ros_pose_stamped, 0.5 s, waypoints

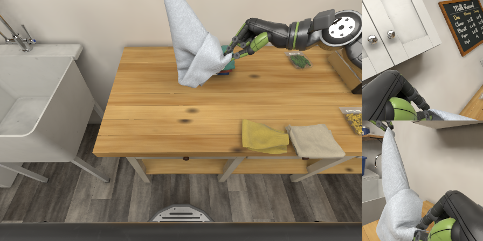R 513 -134 1140, -7 68 -73, 80 47 36, 0, tips 15 38 125, 16 53 126, 6 45 63, -10 43 56, -22 42 51. L 551 63 1330, 35 -55 -76, -67 42 -61, 0, tips 15 -39 125, 16 -53 126, 7 -45 63, -10 -43 56, -22 -42 51. Base. Head 0 56. Camera 107 -1 1427, 55 0 -83, 0 -100 0
right_pose: {position: {x: 0.5129, y: -0.1343, z: 1.1401}, orientation: {x: -0.408, y: -0.835, z: -0.313, w: 0.197}}
right_gripper: {position: 0.0000}
right_thumb: {thumb_x: 0.0149, thumb_y: 0.0382, thumb_z: 0.1251}
right_index: {index_x: 0.0163, index_y: 0.0529, index_z: 0.1260}
right_middle: {middle_x: 0.0065, middle_y: 0.0449, middle_z: 0.0627}
right_ring: {ring_x: -0.0098, ring_y: 0.0432, ring_z: 0.0558}
right_little: {little_x: -0.0219, little_y: 0.0417, little_z: 0.0508}
left_pose: {position: {x: 0.5513, y: 0.0633, z: 1.3304}, orientation: {x: -0.416, y: 0.841, z: -0.344, w: 0.038}}
left_gripper: {position: 0.0000}
left_thumb: {thumb_x: 0.0150, thumb_y: -0.0390, thumb_z: 0.1254}
left_index: {index_x: 0.0163, index_y: -0.0531, index_z: 0.1261}
left_middle: {middle_x: 0.0067, middle_y: -0.0448, middle_z: 0.0628}
left_ring: {ring_x: -0.0102, ring_y: -0.0433, ring_z: 0.0560}
left_little: {little_x: -0.0220, little_y: -0.0421, little_z: 0.0510}
base: {forward: 0.0000, left: 0.0000, turn_left: 0.000}
head: {pan: -0.001, tilt: 0.977}

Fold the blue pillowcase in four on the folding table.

right_pose: {position: {x: 0.5133, y: -0.1094, z: 1.1318}, orientation: {x: -0.411, y: -0.833, z: -0.307, w: 0.208}}
right_gripper: {position: 0.0001}
right_thumb: {thumb_x: 0.0170, thumb_y: 0.0585, thumb_z: 0.1174}
right_index: {index_x: 0.0206, index_y: 0.0313, index_z: 0.1170}
right_middle: {middle_x: 0.0065, middle_y: 0.0449, middle_z: 0.0626}
right_ring: {ring_x: -0.0099, ring_y: 0.0434, ring_z: 0.0556}
right_little: {little_x: -0.0215, little_y: 0.0414, little_z: 0.0511}
left_pose: {position: {x: 0.5477, y: 0.0561, z: 1.3579}, orientation: {x: -0.408, y: 0.842, z: -0.345, w: 0.078}}
left_thumb: {thumb_x: 0.0168, thumb_y: -0.0608, thumb_z: 0.1167}
left_index: {index_x: 0.0203, index_y: -0.0328, index_z: 0.1175}
left_middle: {middle_x: 0.0067, middle_y: -0.0440, middle_z: 0.0633}
left_ring: {ring_x: -0.0107, ring_y: -0.0431, ring_z: 0.0556}
left_little: {little_x: -0.0216, little_y: -0.0421, little_z: 0.0510}
head: {pan: 0.000, tilt: 0.977}
